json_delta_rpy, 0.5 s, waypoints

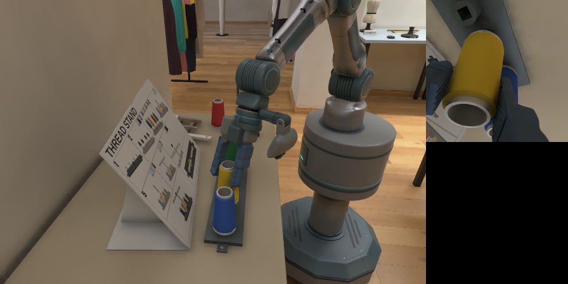R 420 576 111, 17 32 -93, -80 60 6, 48. Base. Camera 378 1143 558, 14 -85 -51, -99 -15 -2

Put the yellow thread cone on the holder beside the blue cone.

{"arm": {"position": {"x": 0.0, "y": 0.0, "z": -20.0}, "rotation": {"roll": 0.1, "pitch": 0.3, "yaw": -0.2}, "grip": 0.42}, "base": {"forward": 0.0, "left": -0.3, "turn_left": 0.0}}
